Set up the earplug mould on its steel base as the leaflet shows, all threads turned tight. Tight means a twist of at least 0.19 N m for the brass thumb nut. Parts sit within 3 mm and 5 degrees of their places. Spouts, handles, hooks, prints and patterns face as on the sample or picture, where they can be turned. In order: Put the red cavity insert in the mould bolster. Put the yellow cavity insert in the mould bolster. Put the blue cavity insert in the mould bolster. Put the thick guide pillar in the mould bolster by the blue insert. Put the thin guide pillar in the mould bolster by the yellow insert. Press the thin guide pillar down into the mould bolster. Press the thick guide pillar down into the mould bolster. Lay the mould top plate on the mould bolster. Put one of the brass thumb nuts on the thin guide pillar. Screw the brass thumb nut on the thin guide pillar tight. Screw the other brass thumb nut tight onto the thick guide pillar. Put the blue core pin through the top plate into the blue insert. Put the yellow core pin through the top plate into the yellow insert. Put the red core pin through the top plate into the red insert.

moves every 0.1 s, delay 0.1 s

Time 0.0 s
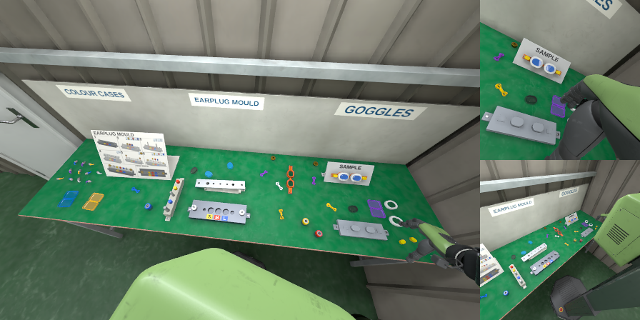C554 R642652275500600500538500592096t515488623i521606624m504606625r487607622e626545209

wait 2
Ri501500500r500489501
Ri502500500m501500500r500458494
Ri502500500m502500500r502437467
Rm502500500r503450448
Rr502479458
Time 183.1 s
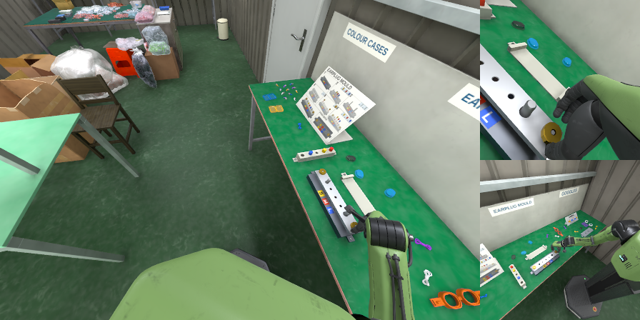C554 R609655287500600500588500548039t515519625i524572625m506572625r490540566e577628205

R495500513500494500500t503507499
R496500518500494500500
R502499519500496500500t503508499
R508500515500499500500t502509499
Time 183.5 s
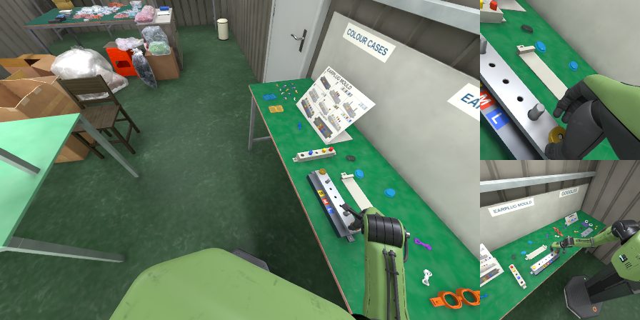C554 R608655291499600500585501553039t515518625i524572625m506572625r490540566e575629208

R514500510501503500500
R516500503501506500500
R516499496500507500500t498500500
R513499490500508500500t498496500
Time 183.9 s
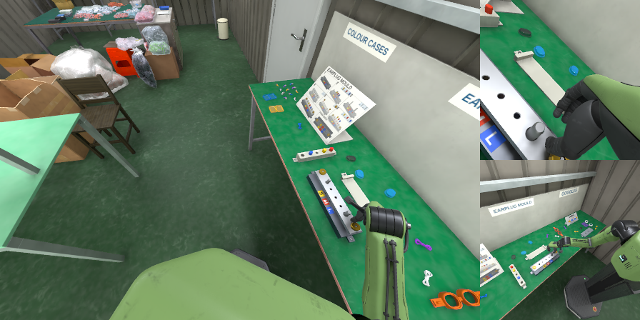C554 R612655295499600500586500550031t518527624i524572625m506572625r490540566e576629213

R509500485500509500500t496495501
R504500483500507500500t496494501
R498501482499504500500t494492501
R492502483499501500500t493489501
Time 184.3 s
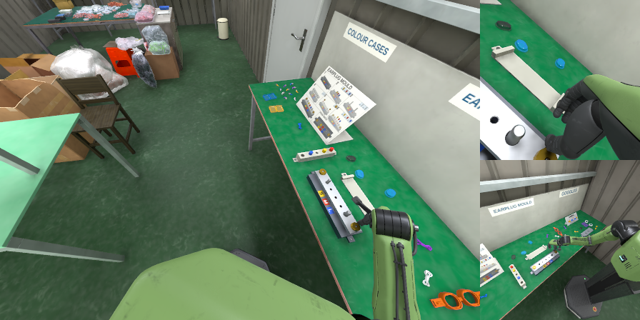C554 R616654290500600501592500540028t520529623i524572625m506572625r490540566e580627209

R486502487499497500500t491485502
R482502493499494500500t491480503
R481502501500491500500t496476503
R484502504500492500500t501475503
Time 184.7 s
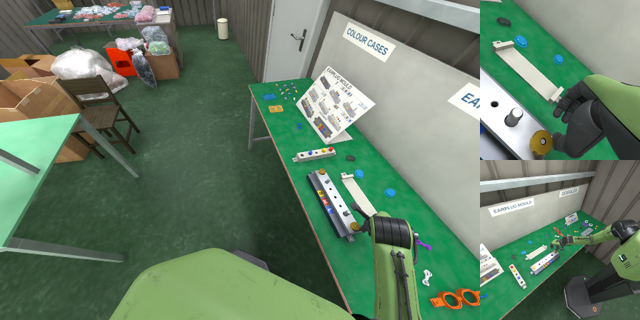C554 R612655287500600500591500542024t510534622i524572625m506572625r490540566e578627205

R489501502t505471504
R492501500t508467504
R493501499500500501500t511464504
Rt514462504
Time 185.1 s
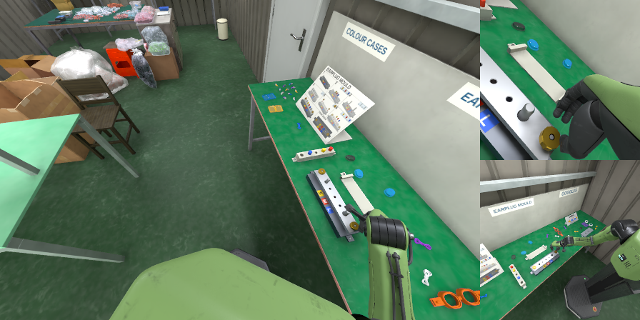C554 R609655288500600500587500549021t501536620i524572625m506572625r490540566e576628206

Rt518459504
Rt522458504
Rt527463501
R500498499500500499500t506507501
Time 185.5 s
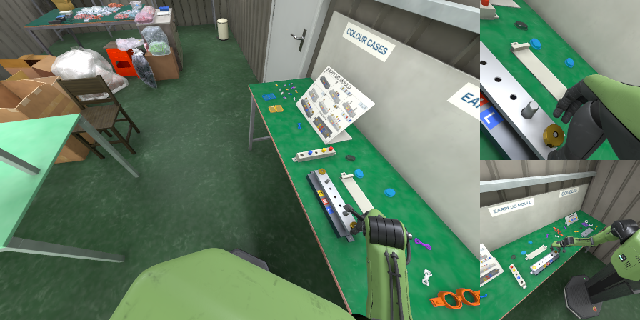C554 R608655288499600500587501550055t514503624i524572625m506572625r490540566e575628206

R499499499500495498500t495523501
R496499499499489496500t492525501
R492498499497485494500
R492498500495482493500t498506499
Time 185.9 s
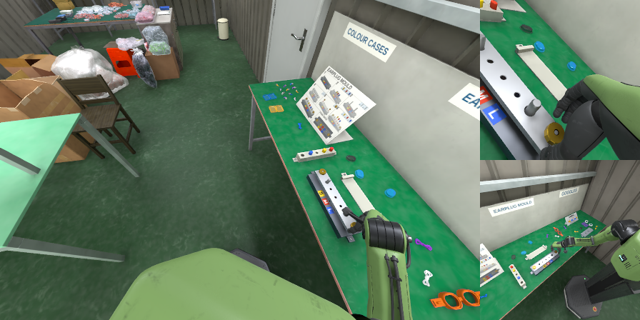C554 R607655288503600499583498556042t517515625i524572625m506572625r490540566e575628203

R495501501493480492500
R497503501492480491500t500503500i500497500m500496500
R498502501494484493500t500504500i500496500m500495500
R498501501496490495500t500504500i500496500m500495500
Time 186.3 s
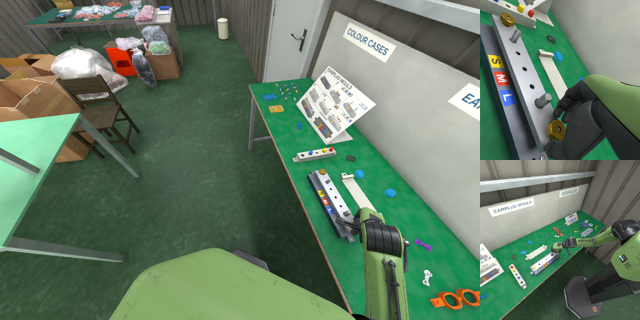C554 R606655287516598492563496577035t515521624i524571625m506572625r490540566e574628201

Rt500504500i500496500m500495500
Rt500504500i500496500m500495500
R500501500500500500500t500504500i500496500m500499500
Rt500499500i500496500
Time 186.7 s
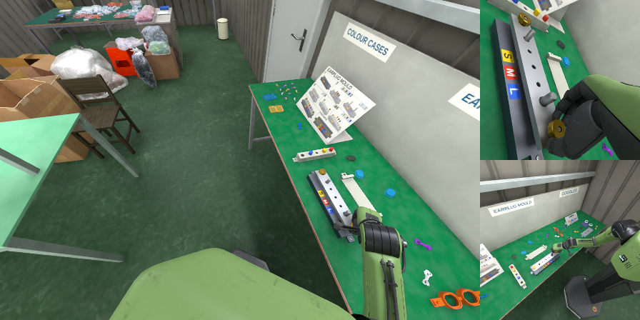C554 R606655287521597490556496583026t515526624i524566625m506566626r490540566e573629201

Rt500507498i499498499m500496498
Rt501518495i498493498m500490496r500500498
Rt502528491i498488496m499485494r500500497
R500500500501503501500t502522493i499490497m499488496
R500500500502506503500t502520494r500500497
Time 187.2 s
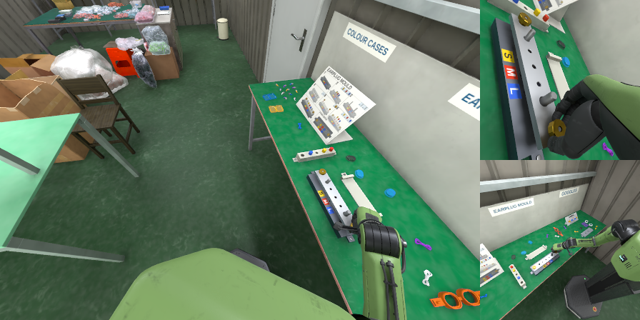C554 R606655287521597490556496583022t515528624i524565625m506565625r490540563e573629201

R501500500504511505500r500500497
R502500500507516507500t504523492i498489497m500487495
R502500499509520509500t505526490i498488496m500485494r500500497
R502500498510521509500t507529489i498488496m500484493
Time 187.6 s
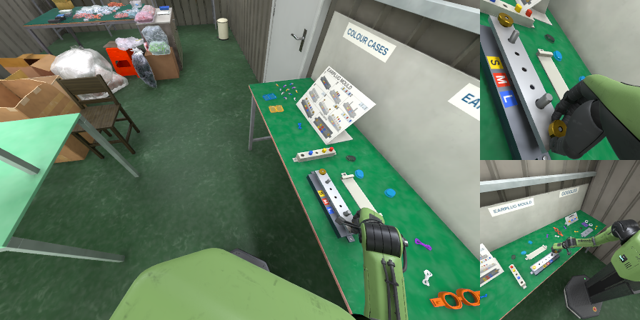C554 R606655288510599496571496571021t512528624i524563625m506565625r490540560e574629202

R502500497512521509500t509529489r500501497
R502500496513521509500t511529489m499483493
R502501496514519508500t513529489i497489496
R502501496514516507500t513529489r499501499
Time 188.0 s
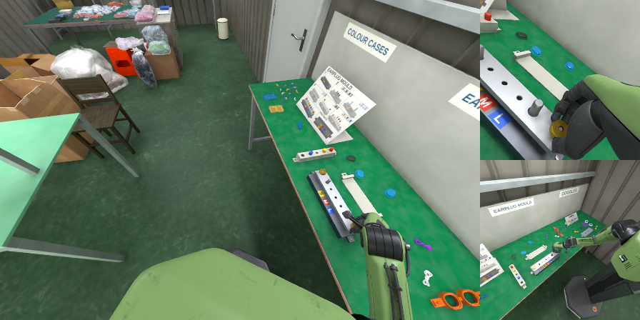C554 R606655287498599513589496546021t509529623i525562625m507567625r490541557e575627199

R502501496511511505500
R501501496507506503500t514529489m499481493r500501499
R501501497503503502500
R501501499501502501500t514528489i497487495r500501499
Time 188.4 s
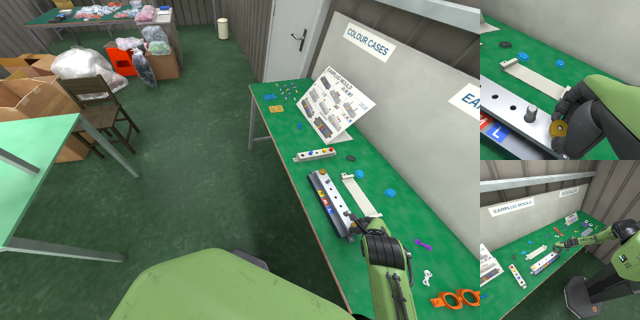C554 R606655287495596527594496533021t511529623i524563625m506567625r490542556e577625193

hold
hold
Rt507515496i498493498m500491497
R500500499t499500500i500499500m500500501
